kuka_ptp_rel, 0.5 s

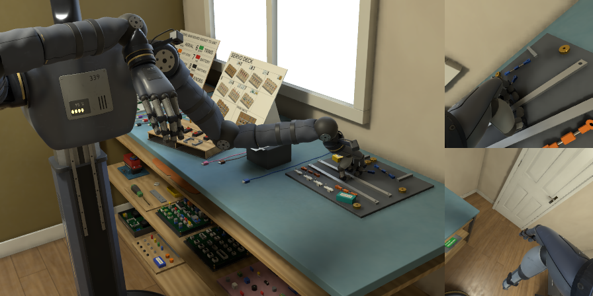R joints 113 8 -86 108 78 -96 99, 435 73 1168, 0 0 -100, 100 0 0, 96, tips 15 -12 123, 21 106 124, 4 106 125, -13 107 122, -28 104 102. L joints 6 33 40 74 -6 -75 49, 350 733 804, 0 0 -100, 1 -100 0, 9, tips 18 -30 106, 18 -64 107, 6 -43 74, -10 -40 66, -22 -39 60. Torso joints 727. Base. Camera 1358 -330 1544, -79 46 -40, 52 85 -5

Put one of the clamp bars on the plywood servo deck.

L: GRIP(0.9)
L: SET_thumb({thumb_x -0.5, thumb_y -3.8, thumb_z 0.2})
L: SET_index({index_x 1.1, index_y 6.7, index_z -0.1})
